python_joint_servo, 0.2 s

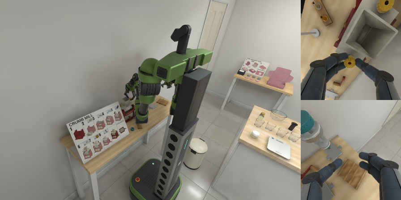R joints 57 -12 141 51 -99 80, 371 -469 197, 49 -41 -77, -64 -77 -1, 36, tips 0 -27 145, 12 26 146, -12 26 146. L joints -38 15 120 -36 -110 -137, 457 -5 191, -2 -3 -100, 91 42 -3, 14, tips 0 16 145, 12 -14 146, -12 -16 146. Torso joints 712. Base. Camera -421 886 981, 49 -69 -53, -76 -64 11
right.servo_j([1.003, -0.207, 2.467, 0.885, -1.728, 1.403])
right.gripper.move(0.036)
right.move_thumb(0.000, -0.027, 0.145)
right.move_index(0.012, 0.026, 0.146)
right.move_middle(-0.012, 0.026, 0.146)
left.servo_j([-0.665, 0.259, 2.098, -0.620, -1.926, -2.384])
left.gripper.move(0.014)
left.move_thumb(0.000, 0.016, 0.145)
left.move_index(0.012, -0.014, 0.146)
left.move_middle(-0.012, -0.016, 0.146)
torso.move(0.712)
base.move(0.000, 0.000, 0.000)

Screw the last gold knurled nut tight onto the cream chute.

right.move_index(0.012, 0.025, 0.146)
left.servo_j([-0.670, 0.239, 2.094, -0.626, -1.906, -2.371])
left.gripper.move(0.000)
left.move_thumb(0.000, 0.007, 0.142)
left.move_index(0.012, -0.008, 0.143)
left.move_middle(-0.012, -0.007, 0.143)
